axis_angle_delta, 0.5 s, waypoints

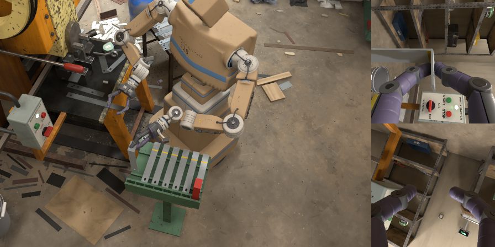R 531 -117 107, 90 13 -41, -29 90 -33, 42, tips 0 -30 146, 0 29 147. L 654 197 267, 99 -5 -12, 12 1 99, 0, tips 0 7 145, 0 -6 145. Base. Camera 1111 885 1655, -42 -37 -83, -71 70 5

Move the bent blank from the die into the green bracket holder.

right position: 0.1 0.0 0.0; rotation: -0.26 -0.62 -0.74 0.2; gripper: 4.2; thumb: 0.0 -0.1 0.0; index: 0.0 0.0 0.0
left position: 3.7 2.5 -0.5; rotation: -0.05 -0.46 0.89 1.4; thumb: 0.0 -2.8 -1.9; index: 0.0 3.7 -2.8
